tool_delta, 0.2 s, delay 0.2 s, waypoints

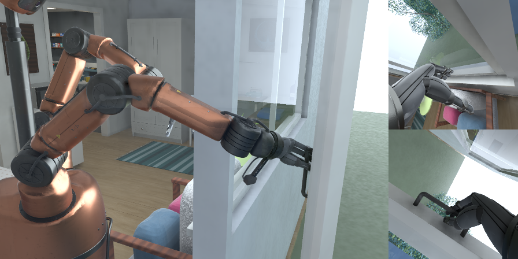R 290 294 740, 88 42 -24, 26 1 97, 5, tips 13 29 104, 18 44 106, 3 47 106, -11 45 103. L -43 320 1114, 0 100 0, -94 0 -33, 81, tips 13 10 103, 18 -89 104, 3 -89 105, -11 -90 102. Camera 1691, 0 27 96, 100 -1 0

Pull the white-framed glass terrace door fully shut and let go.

R504503494501500500495t499506500i500498500m500494500r500498500 L500501500
